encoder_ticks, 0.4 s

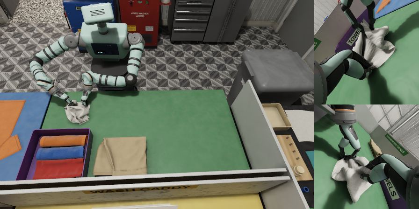R joints 40 68 -21 110 110 -63 -8, 524 -220 869, 12 21 -97, 50 83 24, 1, tips 13 34 104, 17 47 105, 3 48 105. L joints 82 13 -71 96 59 -110 119, 487 -127 811, 13 -2 -99, -97 19 -13, 0, tips 13 -36 102, 18 -48 104, 3 -46 104. Torso joints 161. Base. Camera 1296 312 1953, -58 5 -81, 2 100 5
2504,2818,1811,3295,3304,1332,1953,1,13,34,104,17,47,105,3,48,105,2981,2193,1235,3145,2721,795,3407,0,13,-36,102,18,-48,104,3,-46,104,161,0,0,2048

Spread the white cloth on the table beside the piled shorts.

2504,2822,1825,3296,3329,1331,1937,0,14,37,103,17,44,104,3,47,105,2991,2203,1257,3163,2755,770,3405,0,14,-43,99,17,-39,101,3,-44,103,161,0,0,2048
